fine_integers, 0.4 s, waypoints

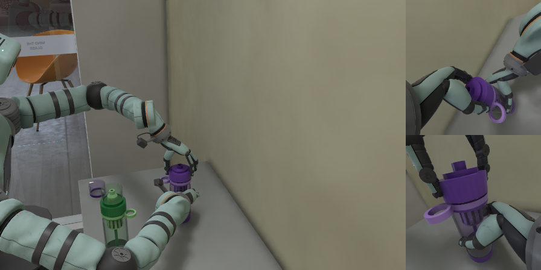R 572 28 878, -19 81 -55, 97 23 0, 51, tips 13 9 104, 18 71 105, 4 74 105. L 573 18 976, -1 1 -100, -94 34 1, 58, tips 15 -6 105, 17 -77 106, 3 -77 105. Base. Camera 302 -1028 1606, 28 86 -43, 95 -31 1
57201,2849,87774,-14038,-17725,-7539,5060,1288,933,10396,1785,7091,10485,364,7415,10486,57333,1850,97589,18106,-25672,-235,5825,1490,-631,10483,1732,-7708,10589,291,-7723,10523,0,0,0

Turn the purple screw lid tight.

57175,2835,87371,-14170,-17720,-7494,3652,1560,5835,8396,1673,3817,9668,412,5471,10111,57564,2032,97443,5740,-30833,-83,4464,1503,-5331,8883,1662,-4520,10194,364,-6009,10264,-2,-11,6
